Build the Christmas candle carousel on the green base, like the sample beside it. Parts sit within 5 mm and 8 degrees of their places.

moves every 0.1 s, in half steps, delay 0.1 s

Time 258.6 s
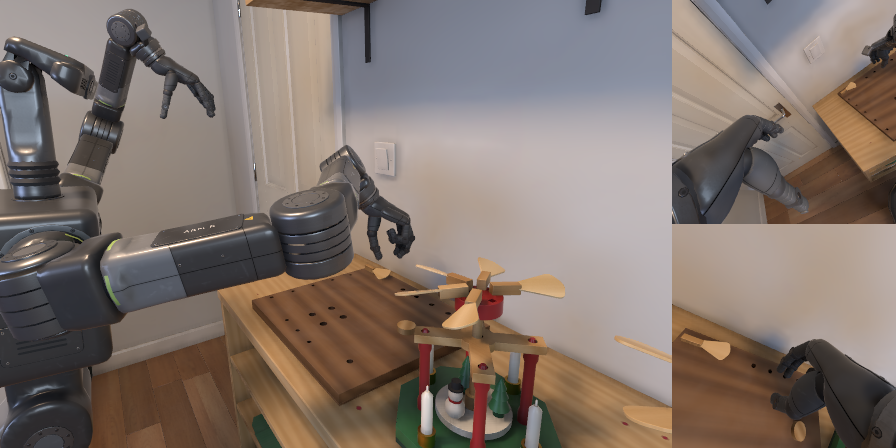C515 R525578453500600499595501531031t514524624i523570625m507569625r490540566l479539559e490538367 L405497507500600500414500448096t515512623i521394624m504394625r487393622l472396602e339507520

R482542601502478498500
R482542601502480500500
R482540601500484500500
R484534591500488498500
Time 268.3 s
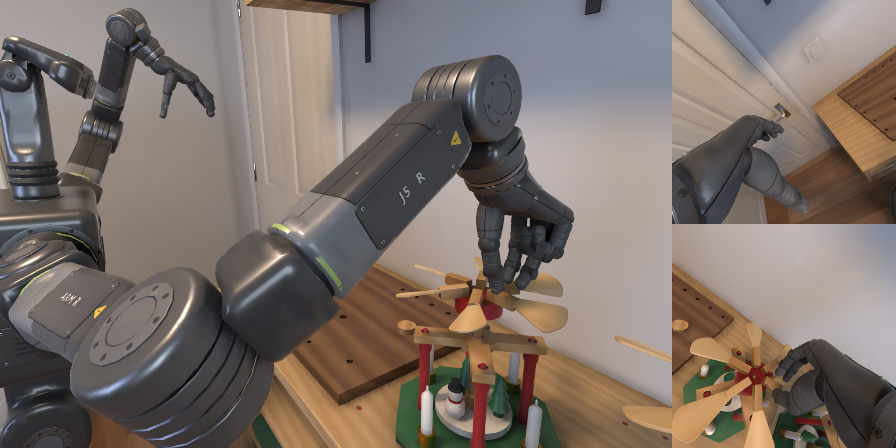C515 R546546351498600498585502552017t515531624i524563625m506562626r490541559l479539554e471538303 L405497506500600500414500448096t515512623i521394624m504394625r487393622l472396602e339507520

R433442456l500500502
R420458449500500502500r500501503l501500502
R414478447r500500502
R414488447r500500502l501500502
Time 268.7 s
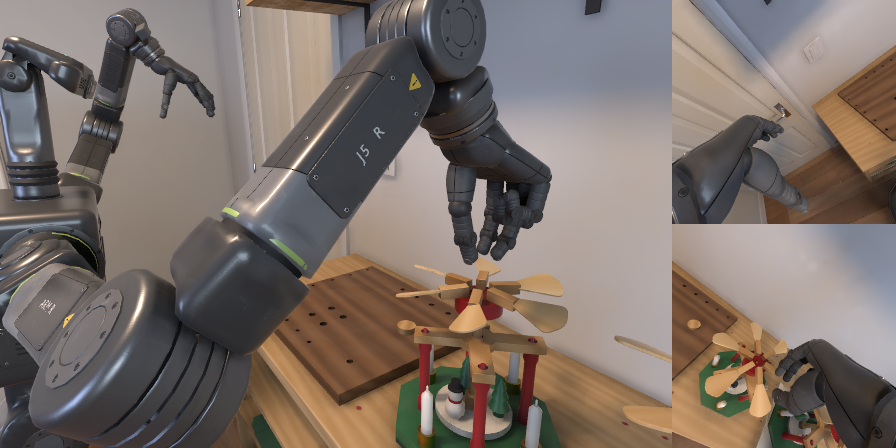C515 R532536342498600498585503552017t515531625i524563625m506562626r490541564l479539557e465539295 L405497506500600500414500448096t515512623i521394624m504394625r487393622l472396602e339507520

R422492453l500500502
R437490465
R456492478
R473494488
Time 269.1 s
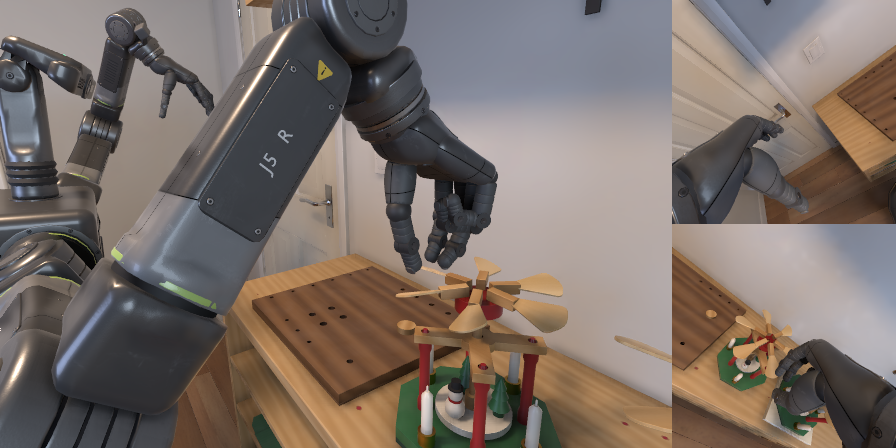C515 R518535334498600498585502552017t515531625i524563625m506562626r490541566l479539559e458543290 L405497506500600500414500448096t515512623i521394624m504394625r487393622l472396602e339507520

hold
R498500500
hold
hold
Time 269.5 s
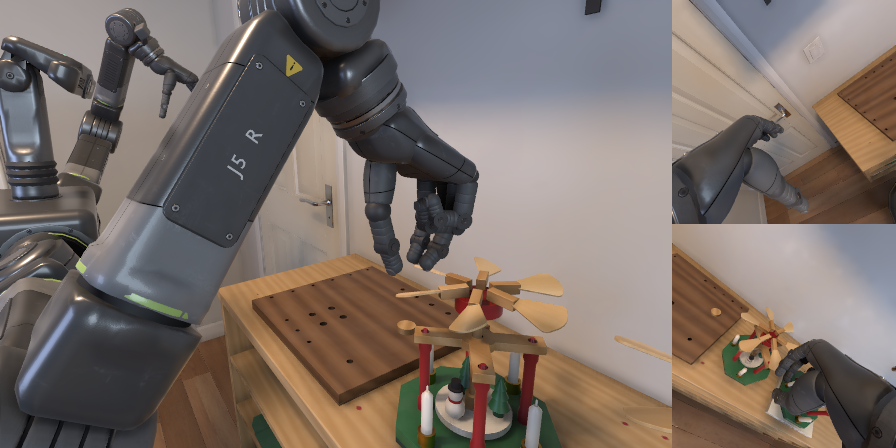C515 R514534332497600498585503552017t515531625i524563625m506562626r490541566l479539560e456543288 L405497506500600500414500448096t515512623i521394624m504394625r487393622l472396602e339507520

hold
hold
hold
hold
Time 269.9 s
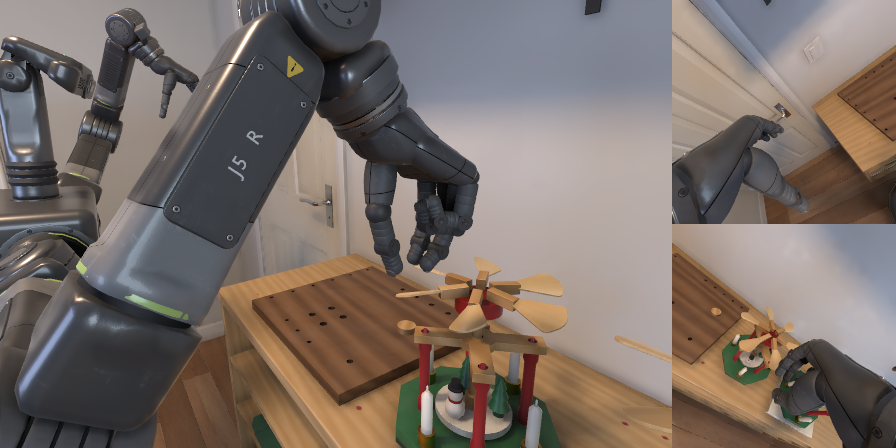C515 R514534332497600498585503552017t515531625i524563625m506562626r490541566l479539560e456543288 L405497506500600500414500448096t515512623i521394624m504394625r487393622l472396602e339507520

hold
hold
hold
hold
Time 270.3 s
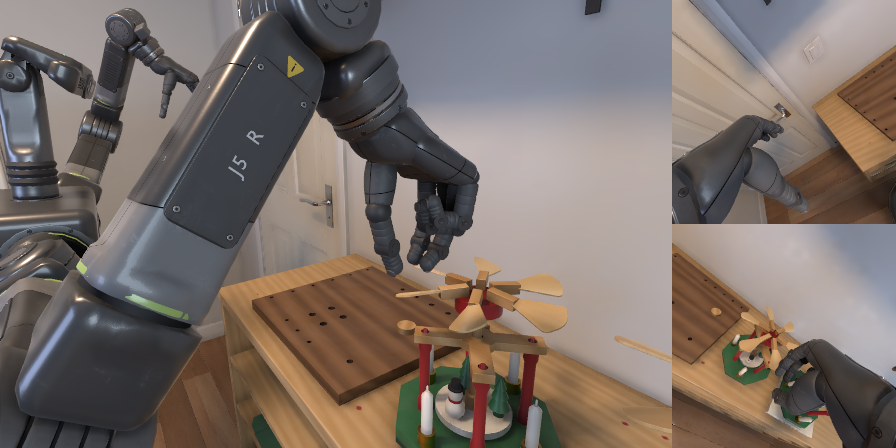C515 R514534332497600498585503552017t515531625i524563625m506562626r490541566l479539560e457543288 L405497506500600500414500448096t515512623i521394624m504394625r487393622l472396602e339507520

done
